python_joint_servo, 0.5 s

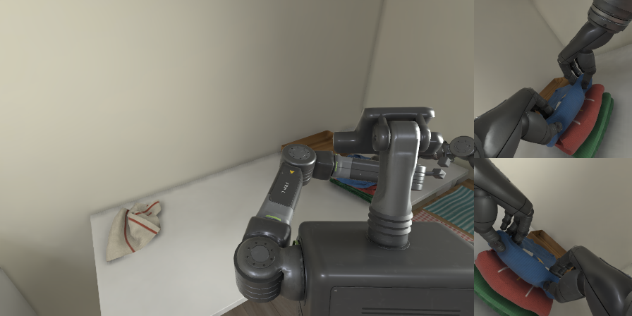R joints 77 63 -46 91 107 -52 -32, 627 -287 105, 30 31 -90, 62 66 43, 3, tips 18 36 125, 20 55 126, 5 53 128, -13 49 122, -28 50 109. L joints 114 -16 -94 83 37 -97 100, 552 -199 105, 44 2 -90, -90 -3 -44, 3, tips 18 -38 124, 17 -58 126, 5 -54 126, -12 -48 121, -28 -50 110. Torso joints 116. Base. Camera -252 226 675, 86 7 -51, 5 -100 -5
right.servo_j([1.350, 1.103, -0.802, 1.587, 1.865, -0.904, -0.564])
right.gripper.move(0.003)
right.move_thumb(0.018, 0.036, 0.125)
right.move_index(0.020, 0.055, 0.126)
right.move_middle(0.005, 0.053, 0.128)
right.move_ring(-0.013, 0.049, 0.122)
right.move_little(-0.028, 0.050, 0.109)
left.servo_j([1.997, -0.282, -1.637, 1.448, 0.639, -1.694, 1.737])
left.gripper.move(0.003)
left.move_thumb(0.018, -0.038, 0.124)
left.move_index(0.017, -0.058, 0.126)
left.move_middle(0.005, -0.054, 0.126)
left.move_ring(-0.012, -0.048, 0.121)
left.move_little(-0.028, -0.050, 0.110)
torso.move(0.116)
base.move(0.000, 0.000, 0.000)

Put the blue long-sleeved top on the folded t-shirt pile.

right.servo_j([1.348, 1.112, -0.796, 1.590, 1.872, -0.909, -0.567])
right.gripper.move(0.059)
right.move_thumb(0.015, 0.010, 0.124)
right.move_index(0.021, 0.082, 0.125)
right.move_middle(0.004, 0.082, 0.125)
right.move_ring(-0.012, 0.081, 0.122)
right.move_little(-0.028, 0.084, 0.109)
left.servo_j([2.001, -0.288, -1.627, 1.444, 0.650, -1.702, 1.727])
left.gripper.move(0.059)
left.move_thumb(0.014, -0.010, 0.124)
left.move_index(0.021, -0.083, 0.125)
left.move_middle(0.004, -0.083, 0.125)
left.move_ring(-0.012, -0.082, 0.122)
left.move_little(-0.028, -0.082, 0.110)
